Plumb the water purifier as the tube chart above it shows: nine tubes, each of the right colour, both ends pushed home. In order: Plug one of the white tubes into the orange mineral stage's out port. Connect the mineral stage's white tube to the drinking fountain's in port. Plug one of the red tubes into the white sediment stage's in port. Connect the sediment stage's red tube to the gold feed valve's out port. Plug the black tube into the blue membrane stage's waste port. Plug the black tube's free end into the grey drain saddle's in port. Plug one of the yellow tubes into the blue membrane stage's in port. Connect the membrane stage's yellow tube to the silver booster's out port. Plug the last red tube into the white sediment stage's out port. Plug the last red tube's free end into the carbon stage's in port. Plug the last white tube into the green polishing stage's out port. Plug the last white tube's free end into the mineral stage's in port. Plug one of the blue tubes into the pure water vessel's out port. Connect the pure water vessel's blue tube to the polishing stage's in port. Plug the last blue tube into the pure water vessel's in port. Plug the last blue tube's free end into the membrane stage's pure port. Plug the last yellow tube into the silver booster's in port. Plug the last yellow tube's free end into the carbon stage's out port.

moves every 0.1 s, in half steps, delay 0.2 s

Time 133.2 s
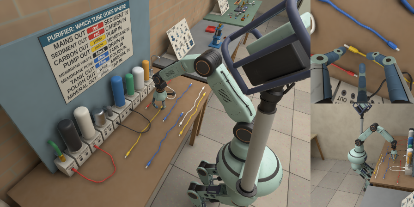C543 R507730492502600503454503412046t500448647i518510647m482510647e558615444

R498534506
R498528502
R500516500
hold
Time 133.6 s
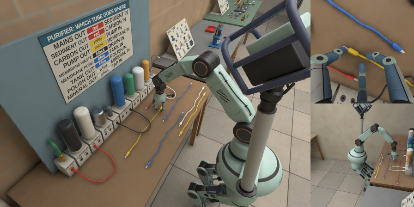C543 R506736493502600503453503412046t500448647i518510647m482510647e556618446

R500502500t500500499
hold
Rt500501499i496498500m505497500
Rt500501500i491495500m509495500
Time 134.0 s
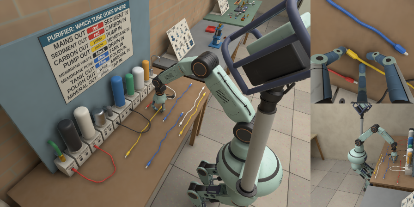C543 R506737493502600503454504412047t500447646i518510647m482510647e556618447

Rt500501501i491495500m509495500
Ri491495498m509495498
Rt500501502
hold
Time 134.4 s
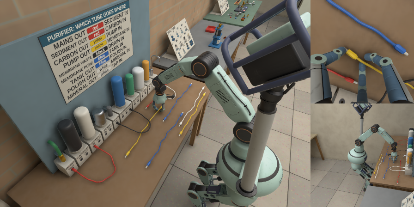C543 R506737493502600503454504412035t500448646i510506647m490506647e556618447

hold
Rt500501500
Rt500501499
Rt500501497
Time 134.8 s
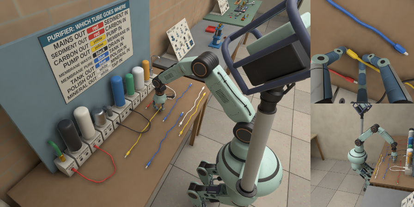C543 R506737493502600503454504412031t500448648i508504646m492505646e556618446

Rt500501497
Rt500501497
Rt500501499
Rt500500502
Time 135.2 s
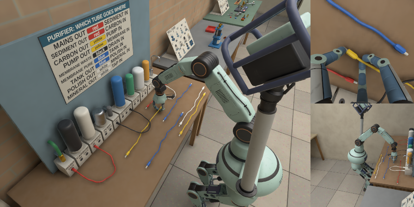C543 R506737493502600503454504412031t500448645i508504646m492505646e555618447

R500498500502500498500t500500504
R500498498506500494500t500500505
R498498498513502489500t500499504
R498496498521502483500
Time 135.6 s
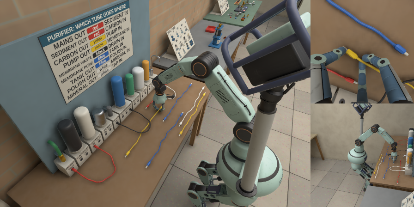C543 R506737493503600504454505412030t500448647i508504646m492504646e555618446

R496494496527500481500t500499499
R496492494531500482500t500500497
R496492494535500482500
R498494494537500482500
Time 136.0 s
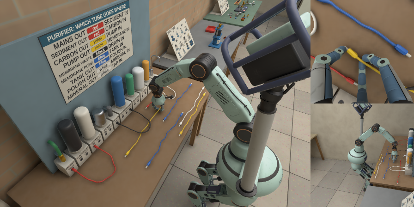C543 R506736493513598518454522414031t500447650i508504646m492504646e552618442

R498494494539498482500t500500499
R498494496543498478500
R496494494552500473500
R494492494558500469500
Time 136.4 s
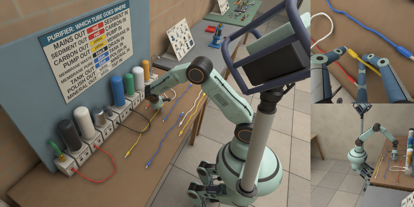C543 R506734492525587543460549423031t500447647i508504646m492504646e547620436

R496492494554498473500
R498496496541498482500
R500498498527498489500
R500500500512500495500
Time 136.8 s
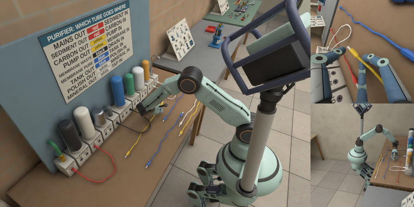C543 R506731492540555573475584451030t500447646i508504646m492504646e535632429

hold
hold
hold
Rt500519500i496499498m504498498
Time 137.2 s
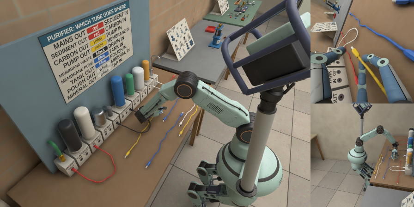C543 R506731492542547578478588459030t500447646i508504646m493504646e534634428

Rt500513504
Rt500512504
Rt500514502
Rt500519499
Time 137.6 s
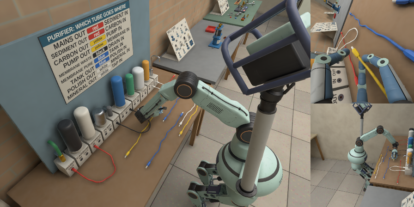C543 R506731492542547578478588459021t500461649i507503646m493503646e534634428

Rt500520497
Rt500520495
Rt500518495
Rt500519494
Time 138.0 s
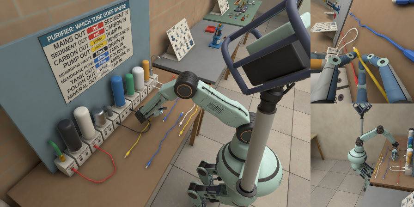C543 R506731492542547578478588459009t500479649i507503646m493503646e534634428

hold
Rt500510496
Rt500506496
hold
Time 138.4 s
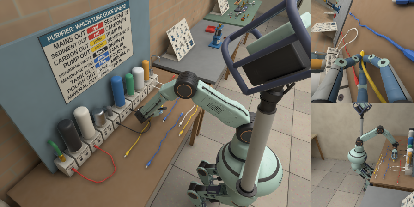C543 R506731492542547578478588459003t500490648i507507646m493506646e534634428

Rt500506497
R498494496t500506497
R495476490498502500500
R489450479494504502500
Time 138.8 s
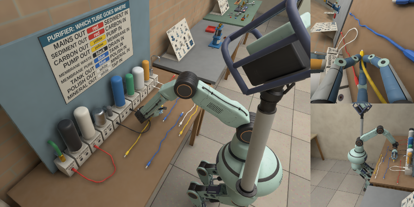C543 R506731492542547578478588459003t500489648i507506646m493506646e534634428

R482414467490506503500
R477382455486508505500
R473364448479510509500
R469350444475510513500
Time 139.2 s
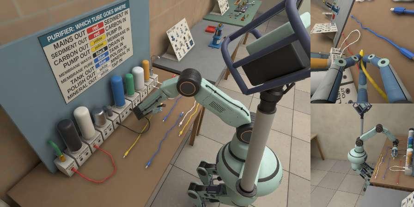C543 R503717486543552574475586455003t500489648i507506646m493506646e540623424

R469346444471508516500
R471350444467504518500
R473350444465498520500
R477352443465492520500
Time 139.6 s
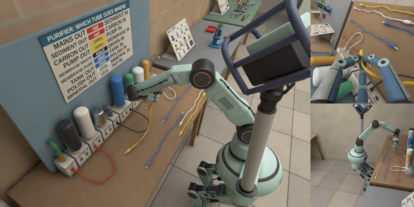C543 R497689475541567562465575443003t500489648i507506646m493506646e549612420

R489366441469480518500
R505388440477466513500
R534420436490448505500
R556450433500432500500
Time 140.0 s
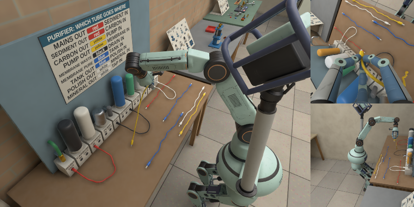C543 R492659462526585545461552424003t500489648i507506646m493506646e561601417

R576466430508418500500
R584478433514412501500
R588482433518408505500
R580488436517412511500
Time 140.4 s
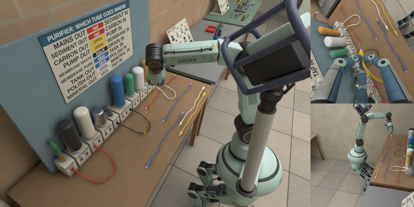C543 R504645446496585552508552415003t500489648i507506646m493506646e599586411

R563502451513424515500
R542522466505438514500
R515544487497458514500
R490560501491472514500
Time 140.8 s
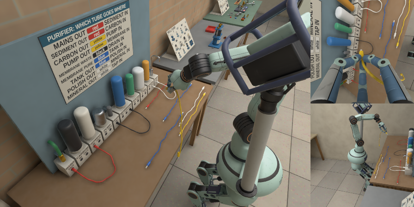C543 R518644434456576548549565442003t500489648i507506646m493506646e634588414

R475566511487482515500
R467568516483488519500
R461566522483494521500
R454568525483500521500
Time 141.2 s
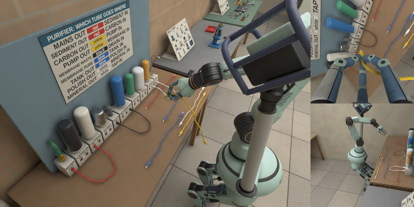C543 R516655433441573534553567449003t500489648i507506646m493506646e638588408

R448572529483504521500
R444572531483504521500
R438570535485506523500
R434570536487508521500
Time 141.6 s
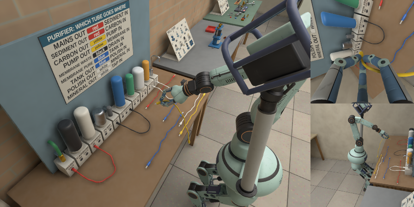C543 R506669438430567524544568441003t500489648i507506646m493506646e624585403

R438570537493508520500
R444572531497506518500
R449572525501506518500
R451574521507504518500
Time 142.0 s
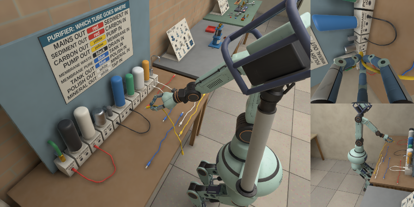C543 R491686445420556522530569434003t500489648i507506646m493506646e594587412

R453574519513504517500
R455570517517506517500
R461566516521506517500
R463564514525508517500
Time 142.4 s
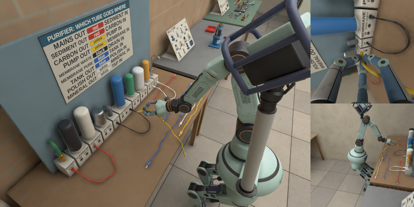C543 R482699449415545526521575437003t500489648i507505646m493506646e575594419

R461560514527510518500i497497498
R459558516527510518500
R459556520521508513500
R461554522516506509500
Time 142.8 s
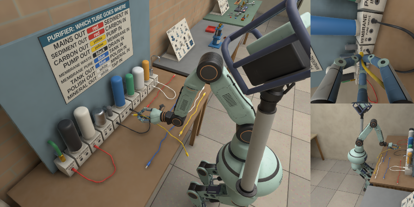C543 R473713453412527539506588453003t500489648i507505646m493506646e547615425

R465548522
R471540518
R479528515
R487516509
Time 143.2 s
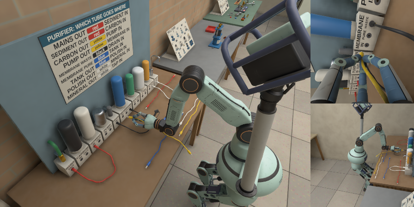C543 R465723457412518544499592462003t500489648i507505646m493506646e538626427

hold
hold
R500500500
hold
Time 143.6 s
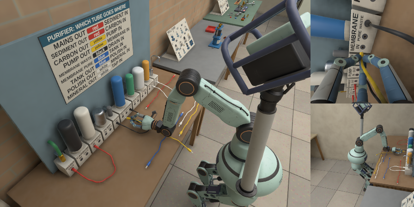C543 R462727459412518544499592461003t500489648i507505646m493506646e536631429

hold
hold
R494502504500506500500
R487506509500512500500
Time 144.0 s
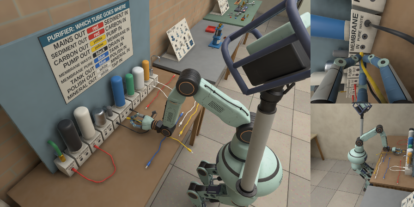C543 R462727459412518544499592461003t500489648i507505646m493506646e536631429

R483506511500514500500
R485506509500514500500
R492502506500510500500
hold
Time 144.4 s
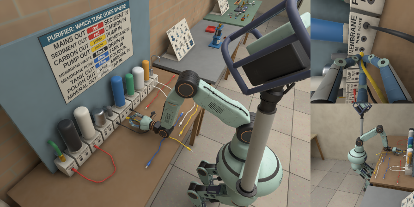C543 R460728461415518550497592462003t500489648i507505646m493506646e534632427

hold
hold
R494502502
R490502501
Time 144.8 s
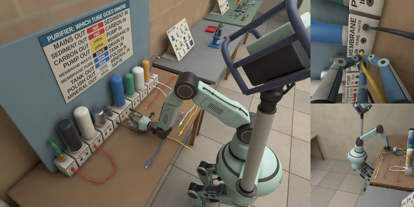C543 R459729462418518554495592462003t500489648i507505646m493506646e533633426

R490502503
R490502503500500498500
R492504504496500494500
R494504502493500490500
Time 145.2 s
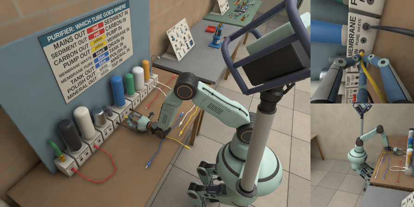C543 R457729463418518554495592462003t500489648i507505646m493506646e533634426

R492504502493500486500
R490504503493500486500
R488504507493500490500t500509496
R483502511t500514493
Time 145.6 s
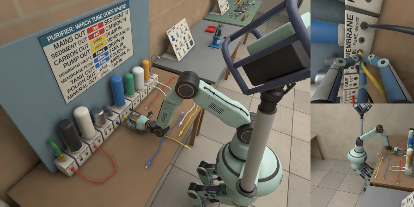C543 R456730463419525553501591458003t500490647i507506646m493506646e534631426

R479500513498500498500t500518489
R477500513t500522486
R475500515t500524484m504492497
R473502515t500525483m506486495
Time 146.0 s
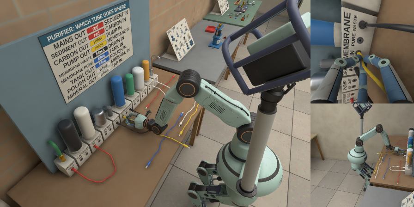C543 R454731464420531552506589455003t500491647i507507646m494507646e535630426

R475502515m506481494
Rt500523485i495485498m505481495
R481502511t500522486i498482498
R488502507t500522487i498483499
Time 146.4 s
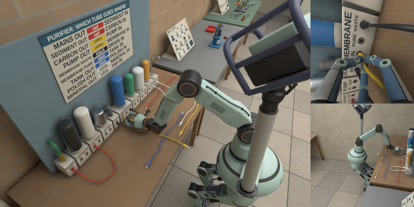C543 R453730464420532552506589455004t500495645i507510645m494510646e535630426

R494502504
R498502502t500503498i496491497m503491497
R496502502t500506496i496491496m505485493
Rt500509493i496493497m505482492
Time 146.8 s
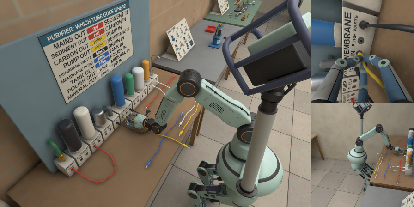C543 R454730464420531552506589455003t500493647i507508647m494509647e535630426

Rt500513491i497495497m507481490
Rt500517490m509480489
Rt500521488i497496498m509480488
hold
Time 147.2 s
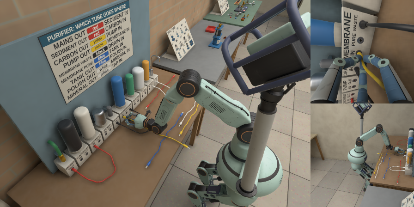C543 R454731464420531552506589455003t500490646i507506646m494506646e535630426

hold
R488500507
R479500511
R475500515t500505499m503493498
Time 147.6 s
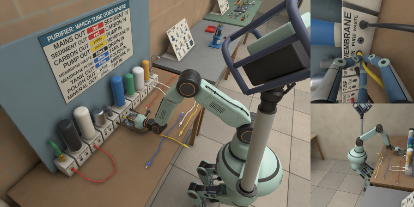C543 R454731464420531552506589455003t500491646i508507646m494507646e535630426

R473500517t500508498i492491495m505487496
R473502517t500510498i489487492m505482495
R477504513t500512496i489485491m505481495
R481502509t500514495i488484490
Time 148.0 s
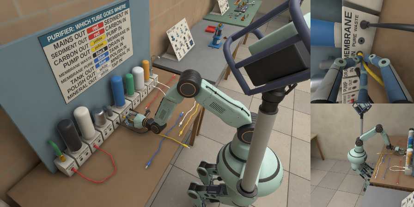C543 R452730465420531552506589455003t500493646i508507647m494509646e535630426

R488504505t500515493i488484489m507480493
R494504502
R498504500
R498504500t500504495i496506500m504487494
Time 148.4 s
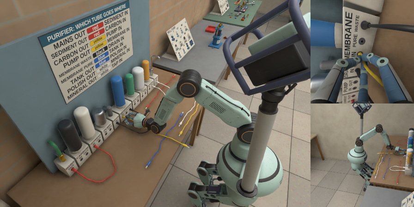C543 R453730465421531552506589455002t500494647i508497644m494509647e535630426

Rt500503496m504483492
Rt500504497m504482492
Rt500505498m503490495
Rt500495500i505509502m495499499
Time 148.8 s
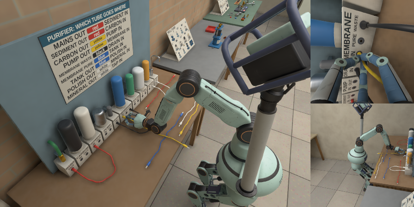C543 R453731464420531552506589455003t500491646i509498645m494507646e535630426

Rt500489499i507510501m491503500
Rt500489498i507509501m491504500
Rt500486500i506505501
Rt500481502m496502501
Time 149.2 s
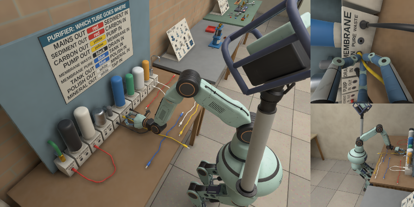C543 R453731464420531552506589455014t500484646i513507646m488508645e535630426

Rt500478502m497500501
Rt500478501i501501500
Rt500483500
Rm499500500
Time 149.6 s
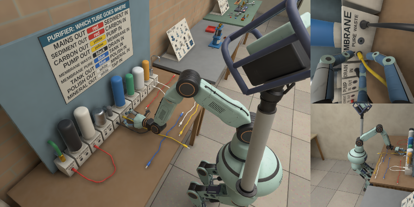C543 R453731464420531552506589455037t500461647i518510647m483511646e535630426

hold
hold
hold
R506488496
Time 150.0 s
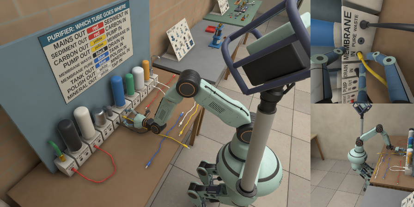C543 R453731464420531552506589455047t500448647i518510647m482511646e535630426

R512474493
R519462489492502502500
R521456487482504503500
R521464489464508506500
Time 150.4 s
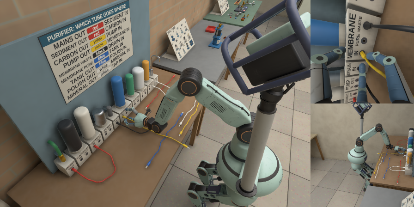C543 R455726463421532552505588453047t500447647i518510647m482511646e538625425

R516476493449512509500
R512484495441516509500
R512486495439518509500
R514486495437522510500
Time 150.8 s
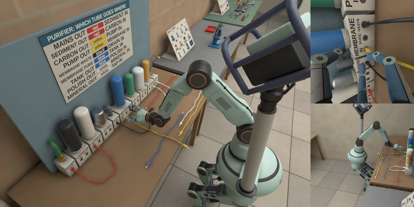C543 R458720461422542547497572430047t500447647i518511647m482511646e545617424

R514488493435526508500
R512488495436530506500
R512486495438534506500
R512486495442534505500
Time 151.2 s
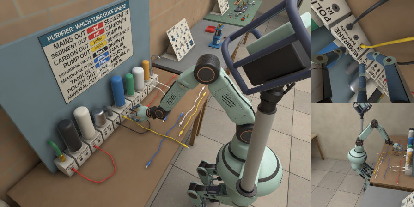C543 R462718459427558536475526407047t500447647i518511647m482511646e554608424

R510486493446532503500
R510488495450532499500
R512488495458528496500
R512486495464522492500
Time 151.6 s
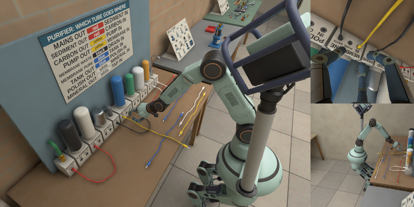C543 R464715458432568528454491412047t500447647i518511647m482511646e558605424

R510488495471518488500
R506492496473516486500
R502496498473518484500
R496504502473524482500
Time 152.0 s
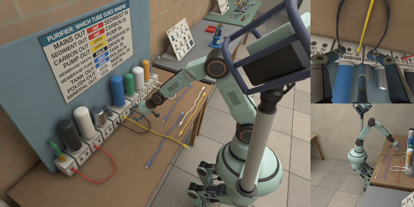C543 R467713457441578520439473426047t500447647i518511647m482511646e562602423

R492510506471532482500
R488512505469540484500
R488512507467548484500
R486514507467556484500
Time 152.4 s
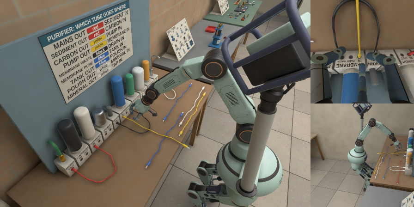C543 R466715457456589512419467451047t500447647i518511647m482511646e558605425

R486514507471558482500
R486514505475558483500
R486514505479560481500
R488514507483556481500
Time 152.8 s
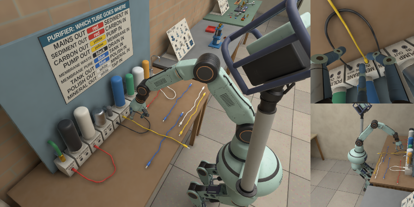C543 R464718458471595507405471491047t500447647i518511647m482511646e553610427

R488516507485554481500
R488520505491550483500
R490528503495542486500
R492542502497526490500
